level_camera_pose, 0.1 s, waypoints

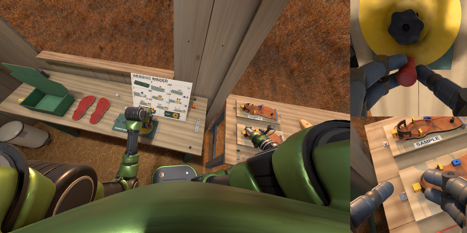R 460 644 254, 36 65 67, 88 0 -47, 34, tips 0 -26 145, 12 25 146, -12 25 146. L -179 748 338, -1 100 -8, 34 8 94, 8, tips 0 14 144, 12 -10 146, -12 -10 146. Base. Head -4 62. Camera 1636, 0 88 47, 100 0 0
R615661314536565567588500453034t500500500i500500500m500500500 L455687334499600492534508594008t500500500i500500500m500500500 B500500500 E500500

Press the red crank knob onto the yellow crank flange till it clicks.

Ri500501500 L455689334499600492534508594000t500482492i500515493m500514494 E499500
